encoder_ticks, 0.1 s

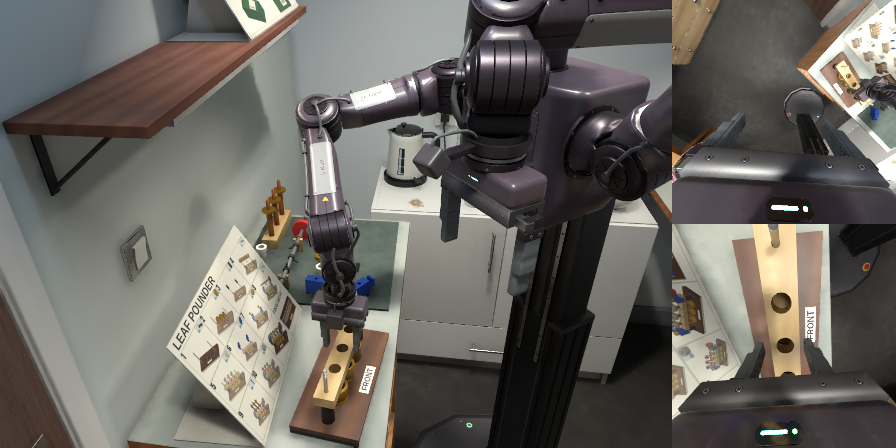R joints 82 21 -113 91 -64 -8 111, 442 -73 122, 0 0 -100, -74 67 0, 55. L joints -11 147 29 101 -83 55 125, 432 301 574, 0 0 -100, 0 -100 0, 110. Torso joints 941. Base. Camera 796 682 930, -36 -77 -52, -89 45 -4
2977,2292,764,3079,1323,1956,3310,55,1921,3717,2376,3193,1100,2677,3474,110,941,0,0,2048

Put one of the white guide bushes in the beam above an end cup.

3007,2356,762,3135,1314,1963,3300,55,1919,3712,2378,3200,1104,2671,3483,110,945,0,0,2048
